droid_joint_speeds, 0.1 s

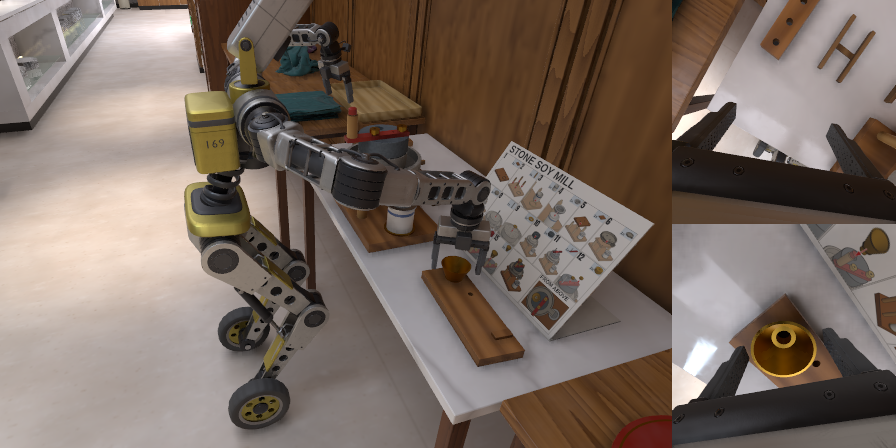R joints 101 74 -117 89 -86 74 -46, 425 -456 56, 0 0 -100, 87 -50 0, 90. L joints 135 69 -115 123 -82 92 70, 385 302 252, 24 9 -97, 34 -94 0, 110. Torso joints 318. Base. Camera -108 -1144 697, 27 80 -54, 95 -31 1

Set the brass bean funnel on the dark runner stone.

[-0.01, -0.01, 0.00, -0.01, 0.00, -0.01, 0.00, 0.54, 0.00, 0.00, 0.00, 0.00, 0.00, 0.00, 0.00, 0.00, 0.000, 0.000, 0.000, 0.00]
